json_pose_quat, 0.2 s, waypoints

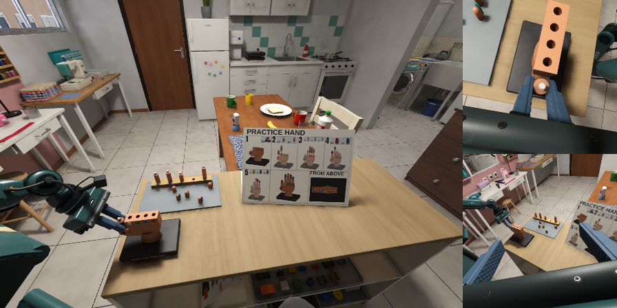R 299 -150 516, 42 84 -35, 90 -43 3, 110. L 297 428 113, 24 -47 -85, -89 -46 0, 19. Base. Camera 112 27 584, 77 25 -59, 31 -95 0
{"right": {"position": [0.299, -0.150, 0.516], "rotation": [0.292, -0.691, -0.444, -0.490], "gripper": 0.110}, "left": {"position": [0.297, 0.428, 0.113], "rotation": [0.141, 0.820, -0.502, 0.235], "gripper": 0.019}, "base": [0.000, 0.000, 0.000]}

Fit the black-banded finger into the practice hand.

{"left": {"rotation": [0.141, 0.820, -0.502, 0.236], "gripper": 0.034}}
